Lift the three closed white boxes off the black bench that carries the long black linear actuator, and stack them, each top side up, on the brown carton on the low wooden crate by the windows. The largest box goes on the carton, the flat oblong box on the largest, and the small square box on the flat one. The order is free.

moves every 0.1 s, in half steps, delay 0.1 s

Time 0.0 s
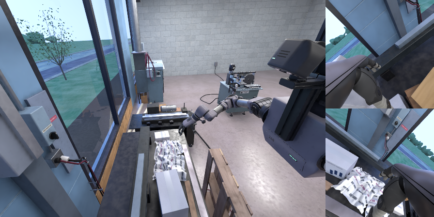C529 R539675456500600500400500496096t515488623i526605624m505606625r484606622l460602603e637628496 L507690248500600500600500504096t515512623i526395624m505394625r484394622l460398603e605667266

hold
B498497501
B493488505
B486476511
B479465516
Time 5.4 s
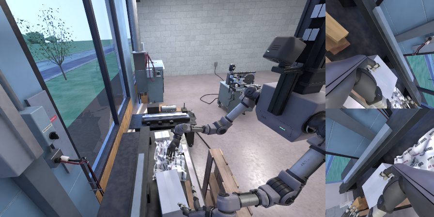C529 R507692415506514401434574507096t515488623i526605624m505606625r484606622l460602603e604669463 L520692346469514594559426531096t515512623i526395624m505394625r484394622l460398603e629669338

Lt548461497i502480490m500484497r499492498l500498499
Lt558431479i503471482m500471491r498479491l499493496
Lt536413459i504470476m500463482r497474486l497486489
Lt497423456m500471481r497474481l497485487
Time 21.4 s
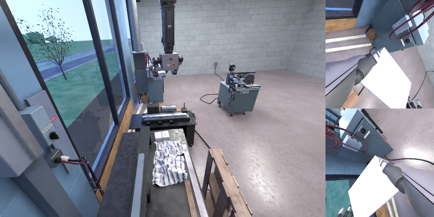C529 R497680999403525494515572568030t556604574i530644597m505654601r480645597l456622585e551669919 L456680999585525546548428450030t556396574i530357597m505346601r480355598l456378585e460669894

Rm500470523
hold
Li497520517
hold
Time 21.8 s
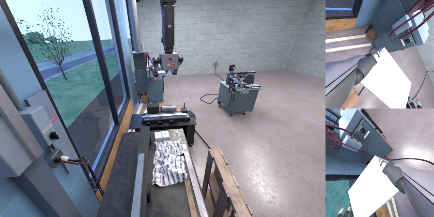C529 R497680999403525494515572567030t556604574i530643597m505654601r480645597l456622585e551669919 L456680999585525546548428450030t556396574i530357597m505346601r480355598l456378585e460669893

hold
Rr502485515 L549488514
R450494487e499498512 L549494514e493500510
R450504487e499510512 L549504514e493510510
R450516487r502483515e499524512 L549518514e493524510
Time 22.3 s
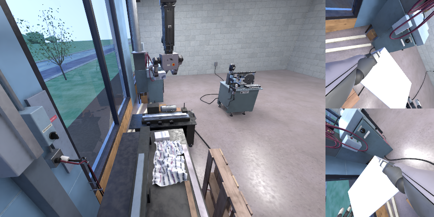C529 R497682999403525494515572567030t556604574i530643597m505654601r480645598l456622585e551671919 L456682999585525546548428450030t556396574i530357597m505346601r480355597l456378585e460670893

R450526487r502482516e499532512 L549528514e493532510
R450536487r502483515e500536510 L549538514e494536508
R450540487i498483514r502484514e500536510 L549540514e492536507
R450534487e500534510 L549534514e493534510
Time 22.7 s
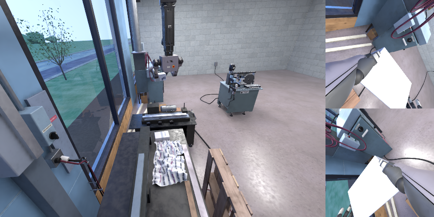C529 R497692999403525494515572567030t556604574i530643597m505654601r480645598l456622585e551679919 L456692999585525546548428450030t556396574i530357597m505346601r480355597l456378585e460679893

R450530487r502485513e499536512 L549530514e493536510
R450526487e499534512 L549528514e493534510
R450528487i498482515e499532512 L549530514e493532510
R450528487e499532512 L549528514e493532510
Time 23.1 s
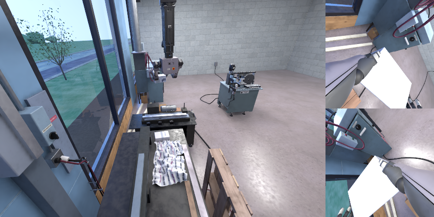C529 R497701999403525494515572567030t556604574i530643597m505654601r480644598l456622585e551688919 L456701999585525546548428450030t556396574i530357597m505346601r480355597l456378585e460688893

R450530487m500471523e499534512 L549528514e494534511
R450526487e499534512 L551526516e493532512
R450528487e499534512 L551528516e493534512
R450526487i498482516e499534512 L551528516e493534510
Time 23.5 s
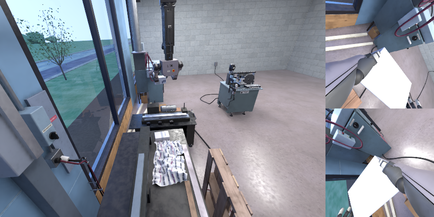C529 R497710999403525494515572567030t556604574i530643597m505654601r480644598l456622585e551697919 L456710999585525546548428450030t556396574i530357597m505346601r480355597l456378585e460697893

R450526487e499532512 L549526514r502513511e493532510
R448526489e499532512 L549526514e492532511
R448528489i498483515e499532512 L548528516e493532510
R450526487e499534512 L548528516r502514513e492532511
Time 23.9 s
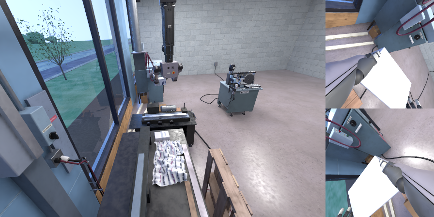C529 R497718999403525494515572567030t556604574i530643597m505654601r480645597l456622585e551706919 L456718999585525546548428450030t556396574i530357597m505346601r480356597l456378585e460706893

R450526487e499534512 L549526514e493532510
R450524487i498483516r502485514e499534512 L549524514e494534511
R450514487e498530513 L549516514e493530512
R451502488e498516513 L551502516r502514513e493516512
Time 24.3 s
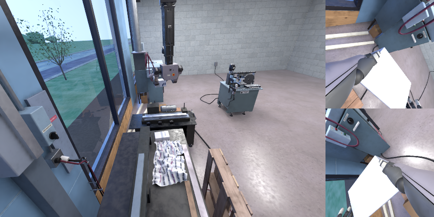C529 R497726999403525494515573567031t556604574i530644597m505655600r480645597l456622585e551714919 L456726999585525546548428450030t556396574i530357597m505346601r480356597l456378585e460714893

Ri498483515 L550490517r502514513
Ri498482516
R448486489 L548488516i497520516
hold
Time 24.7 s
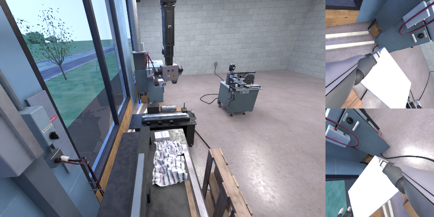C529 R497726999403525494515572567031t556604574i530644597m505655600r480645597l456622585e551715919 L456726999585525546548428450030t556396574i530357597m505346601r480356597l456378585e460715893

Rr502485515 Lr502514514
Lm500529523 B499503502
Li497520517r502513513 B497514508
Rr502483515 B495525514
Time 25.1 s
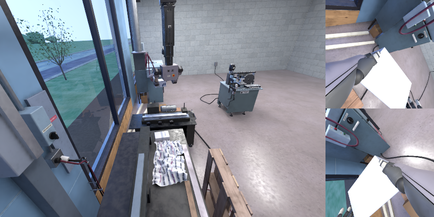C529 R495726999404525494515572568031t556604574i530644597m505655600r480645597l456622585e548715918 L454726999585525546548427451029t556396574i530357597m505346601r480355598l456378585e458715892

Rr502483516 Lr502512512 B494528516
Rr502483515 Lr502512512 B496521512
Rm500470523r502484514 Lr502513513
hold
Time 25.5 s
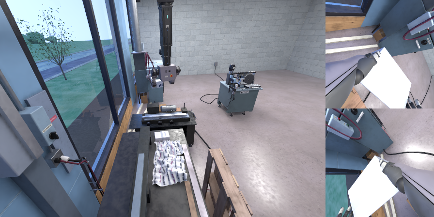C529 R478727999404524490511573568030t556604574i530643597m505654601r480645598l456622585e538715915 L438726993583526549551428453030t556396574i530357596m505345600r480355597l456378585e448715885

hold
Ri498482515 Lr502514513
Lr502514513
hold
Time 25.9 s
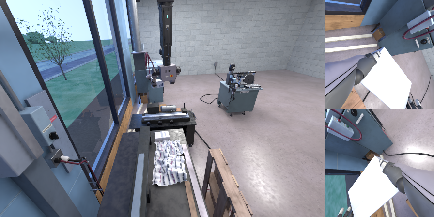C529 R481726999404525490512572568030t556604574i530643597m505654601r480644598l456622585e538715915 L440726994583525549550428453030t556396574i530357596m505345600r480355597l456378585e449715886

Lr502512512
Lr502513512
Lr502513512
Lr502513512
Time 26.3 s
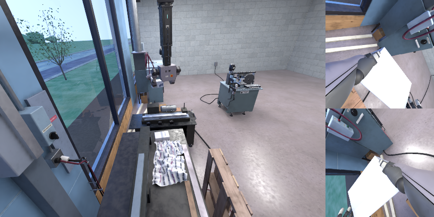C529 R481726999404525490512572568030t556604574i530643597m505654601r480644598l456622585e538715915 L441726994583525549550428452030t556396574i530357596m505345600r480355597l456378585e449715886

R451488486 L548490516i497521518r502513512
R456500482 L547500510r502513512
R462516474r502485513 L546516502r502513512
R467544460 L548544489m500530523r502513512
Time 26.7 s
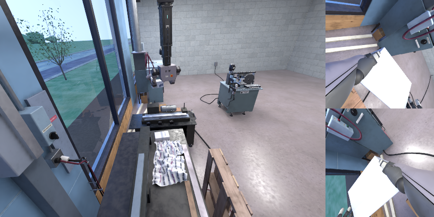C529 R481729999404525490512572568029t556604574i530642598m505654602r480644598l456622585e539717914 L441729993584525549550428452029t556396574i530357597m505346601r480356598l456378585e449716884

R470566450m500472522r502486513 L552568477r502513512
R472582444 L556584469r502513512
R475588444 L555588466i497519516
R476590442r502487512 L554590468508518479500r502512511
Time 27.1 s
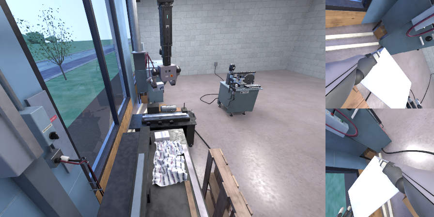C529 R485747998404524489510572568029t556604574i530642598m505653602r480644599l456622585e544722905 L443747984584524548549428451028t556396574i530358599m505347602r480357599l456378585e451722874

R476588439 L552590467r502512511
R476588435494484521500m500473522 L554590461i498518515r502511511
R479584432r502488511 L555586454i498517515m500528521r502511510
R484580425 L558580449m500527521r502510509
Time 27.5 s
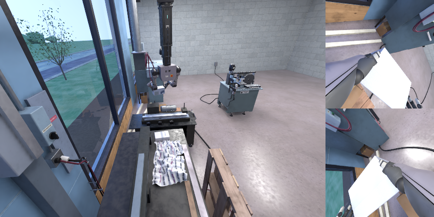C529 R488768987404524488510573568029t556604574i530642598m505653602r480643599l456622585e548727895 L446768973585524547548427451028t556396574i530359599m505348603r480357600l456378585e452727864

R484574421 L559574444i498516514r502509509
R486570415i498484514m500473521r502489511 L561570438i498517514
R488564409 L562566431r502508508
R491558406i498485514r501490510 L562558427m500526521r502509508
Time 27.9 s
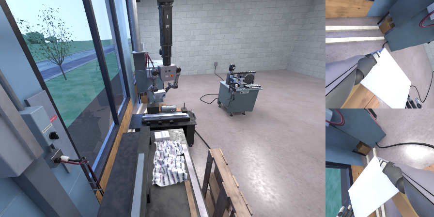C529 R494785971403523488509573568029t556604574i530642598m505653602r480643599l456622585e553730883 L451785957585523547547427450028t556396574i530359599m505348603r480357600l456378585e455730851

R491552401 L565552424i498516513r502509508
R494546398i498487513 L564546421m500526520r501507507
R495542396i498487512 L564542418i498515512r501507507
R497542393i498485514m500474520 L565542416i498514512m500526520r501506506
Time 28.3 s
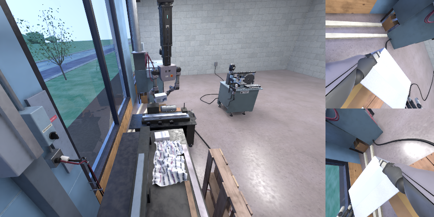C529 R500796952403523488509573568029t556604574i530642599m505653603r480643599l456622585e559731868 L457796938585523547547427450028t556396574i530359599m505347603r480357600l456378585e459731836

R497542393i498483514r501490509 L566542415i498513512m500525520r501506506
R496546395i498484514 L564546418506514482500r501506506
R493552402m500475519 L561552426i498513512m500525520r501506506
R483558432494488518500i498486512r501492507 L552560454i498513512r501506506
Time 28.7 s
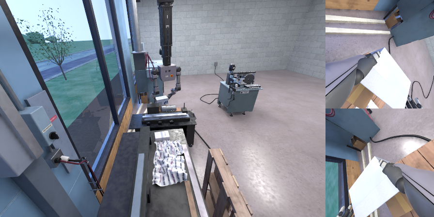C529 R507808932403523488508573568028t556604574i530641600m505652603r480642600l456622585e564730856 L463808918585523547547427450029t556396574i530358598m505346602r480356598l456378585e462730823

R475560464i498487511m500476518r501493506 L542562484r501506506
R467546488m500477518r501494506 L534544508i498513512r501506506
R465528494i498489510 L532526517m500526520r501506506
R466514492i498489509r501494506 L534514515i498513511m500525520r501506506
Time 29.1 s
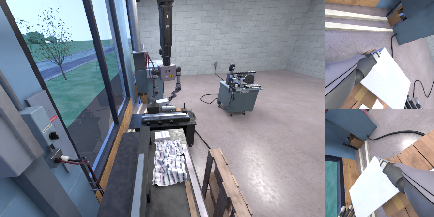C529 R508820928403522488508573567028t556604574i530641600m505652603r480643599l456622585e565731863 L464820915586522547546427450029t556396574i530358598m505346602r480356598l456378585e457731829

R466508489i498490509r501494506 L534508511
R464500491i498490508r501494505 L533498512506514485500i498512511r501505505
Ri499491508m500477519r501495505 Lr501505505
Lr501505505
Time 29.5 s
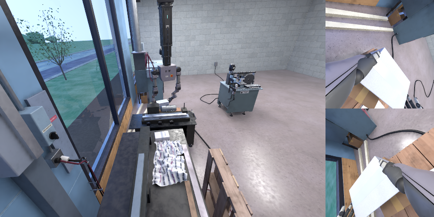C529 R508823928403522488508574567029t556604574i530642598m505653602r480643599l456622585e564731866 L465823914586522546546426450029t556396574i530358598m505347602r480356598l456378585e456731832

Ri498490509 L533488512i498511510r501505505
Lr501505505
R464490491r501495505 L535492514r501505505
R462492491 L536494515i498510510r501505505
R462494491 L538494513r501505505
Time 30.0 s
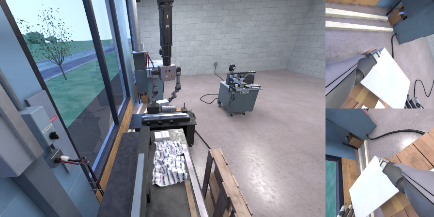C529 R508823928403522488508573567029t556604574i530642598m505654602r480644598l456622585e564731867 L465823914586522546546427450028t556396574i530358599m505347602r480357599l456378585e456731832

R462494491 L538494513r501505505
Rr501495505 Li499509508r501504505
R463492490i498490510 Lr501504505
Rm500477519 Li499508508m500523518r501503504
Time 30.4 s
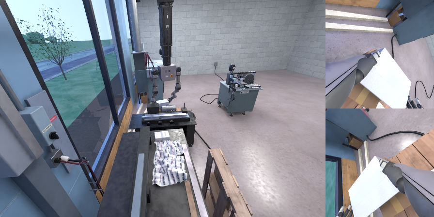C529 R508824928403523489510572568029t556604574i530641598m505653602r480643599l456622585e563731867 L465824914585523547547428450028t556396574i530359599m505348603r480357599l456378585e456731832

Ri498491509 L536492512r501502503
R466492492i499492508m500478519 L533492512i499508508r501502503
R476492495i499493508r501496505 L521492508i499507507r501502503
R493490500r501497504 L505492504r501502502
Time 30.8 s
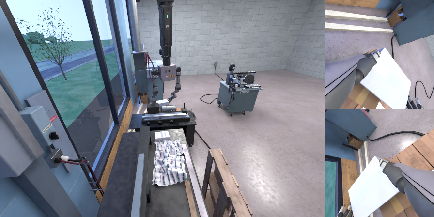C529 R508824928403523489509572568028t556604574i530641599m505652603r480642600l456622585e564731867 L465824914585523547547428449028t556396574i530358599m505348603r480356599l456378585e455731833

R509490504i499494506r501498503 L488492499i499506506r501502502
R524488511i499494506m500479517 L472488491i499505505m500522517r501501500
R542468514i499497503r500503497 L455466486i499504504m500519514r500498497
R557450518497492508500i500503497m500486510r500504495 L445444484502508494500i500495495m500515510r500496495
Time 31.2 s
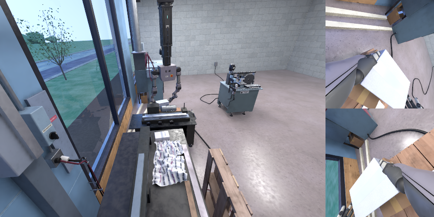C529 R513822930403518485503574567019t556604574i529635606m505641615r480640603l456622585e570731870 L459822913588518544541426447018t556396574i529365605m505361615r481361605l456378585e449731832

R575440524496494499500i501505494m500494503 L432426487502512504500m500506504
R588440533496496492500i501505494m500513490r500502497 L424418498502516514500i501494493m500486491r499495495
R593446542496498485500i501505494m500518485 L420414513505520524500i500496495m500481486
R595456546496500479500m500515487 L424418521504522528500m500484487
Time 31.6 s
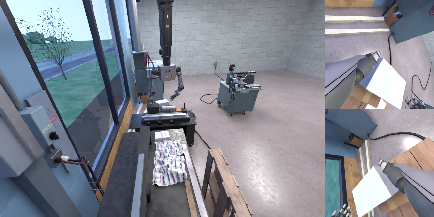C529 R529811936404521482504576565021t556604574i530640600m505639616r480644598l456622585e584728865 L445807911590524536542429443021t556396574i530359599m505362616r480359602l456378585e442729821

R597458547495502476500m500509491 L423418522504522531500m500490491r500497496
R594460545495502476500i500501499m500506494 L426420522504522531500m500493493r500497496
R595458543494502475500 L424420521504524531500
R596456545494504475500 L424420521504524531500r500497497
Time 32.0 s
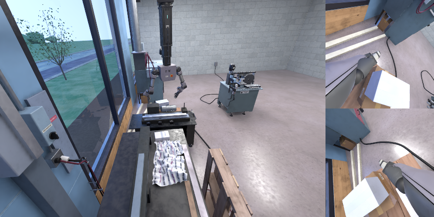C529 R550802945409537482519576562029t556604574i530643597m505652603r480645597l456622585e598724868 L428791915587544523547441434029t556396574i530357597m505348603r480357600l456378585e431726819

R595454546494504475500 L425420524504522531500
R593454542495504476500 L426420522503522532500
R592452544496506475500 L427420520503522532500r500498498
R592452541495506474500 L427422520503524532500r500499499
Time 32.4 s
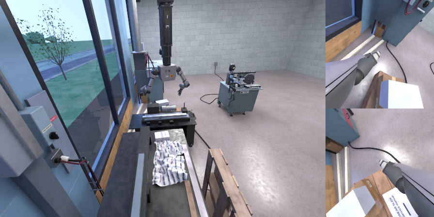C529 R570793955417553483535574558029t555604574i530643597m505653602r480645597l456622585e611716873 L412775919577563510548454425029t556396574i530357597m505347602r480355597l456378585e418721821

R589450541495506474500 L430424520504524531500r500499499
R590448543496506475500 L427422520504522531500
R589448541496508475500 L428424519503522532500
R587446540496508475500 L430424520503522532500
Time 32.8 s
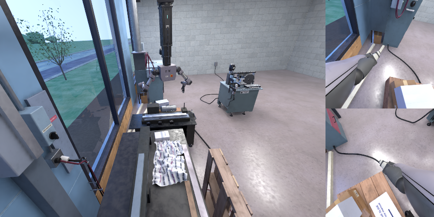C529 R590783964428567484551567553029t555604574i530643597m505653602r480645597l456622585e623706880 L396759923561579501544467416029t556396574i530357597m505347602r480354596l456378585e406715826

R586444539496508475500 L430424520503522532500
R587440540498510473500 L427422520503522532500
R587440537498512473500 L428422519503522532500
R585440536498510473500 L430424517503522532500
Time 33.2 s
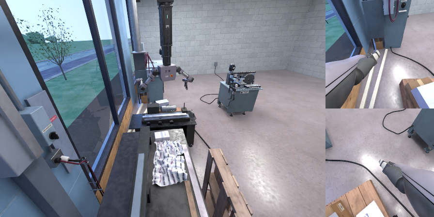C529 R609771973441580488567557547029t555604574i530643597m505653602r480645597l456622585e631695887 L380743927540592494536479409029t556396574i530357597m505347602r480354596l456378585e397708832

R584436535498510473500 L430426517503524532500
R581434536499512474500 L431428518502522531500
R582434534499512474500 L434430518502520531500
R580434533499512474500 L441436516504518528500
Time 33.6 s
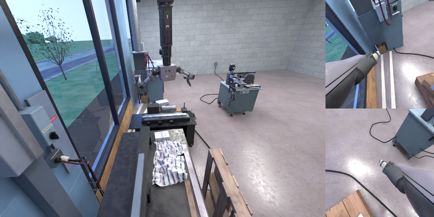C529 R628758980456590491581543540029t555604574i530643597m505653602r480645597l456622585e635685893 L364727930516598492524488404029t556396574i530357597m505347602r480354596l456378585e391702840

R579430532499514474500 L454452511502514521500
R578428529500514473500 L471470506499510514500
R580426527500514473500 L488486503
R575428526502514474500 L497496500500502503500
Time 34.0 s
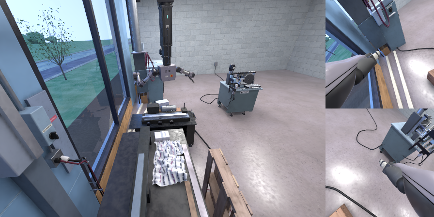C529 R646743987474596495591527532029t556604574i530643597m505653602r480645597l456622585e636680899 L355718932502600492516492402029t556396574i530357597m505347602r480353596l456378585e389699845

R569430524504512475500 L500500500502500501500
R562436521502512477500
R545452516500510483500
R529470512500506490500
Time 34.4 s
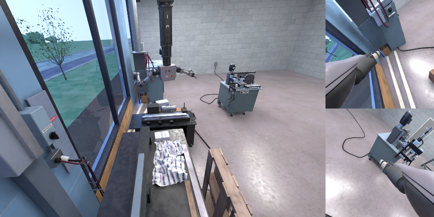C529 R661728992490599498597510523029t556604574i530643597m505653602r480645597l456622585e633681905 L355718932501600492516492402029t556396574i530357597m505347602r480353596l456378585e389699844

R514488505501502496500
L500500500
hold
hold
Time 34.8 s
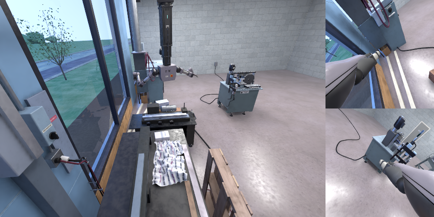C529 R664726993493600498597508521029t556604574i530643597m505653602r480645597l456622585e632681906 L355718932501600492516492402029t556396574i530357597m505347602r480353596l456378585e389699844

B499500501
B495501504
B490502509
B484503514
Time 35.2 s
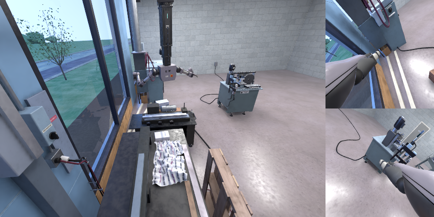C529 R663726994493600499597507522029t556604574i530643597m505653602r480645597l456622585e631681905 L354718930501600493517492402029t556396574i530357597m505347602r480353596l456378585e389699841

B478504519
B472506523
B467507528
B463507532
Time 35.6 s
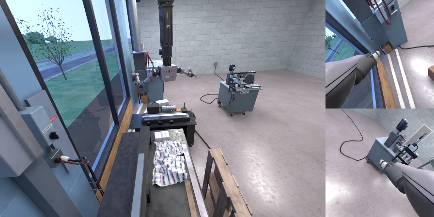C529 R655726992493600498596507528029t556604574i530643597m505653602r480645597l456622585e628681902 L351718911502600493523492403029t556396574i530357597m505347602r480353596l456378585e391699822

B458507537
B453508541
B449509544
B444510548
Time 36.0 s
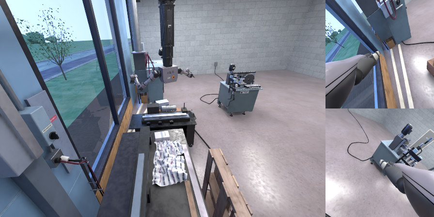C529 R640726989493600497592507538029t556604574i530643597m505653602r480645597l456622585e624681896 L347718874502600493533493406029t556396574i530357597m505347602r480353596l456378585e398699788

B441510550
B438510553
B435510556
B433511558
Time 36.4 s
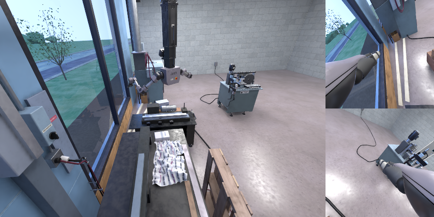C529 R621726981494600496585507552029t556604574i530643597m505653602r480645597l456622585e619681887 L349718823503600493547493412029t556396574i530357597m505347602r480353596l456378585e413699745

B431511559
B429511560
B427511563
B427512563
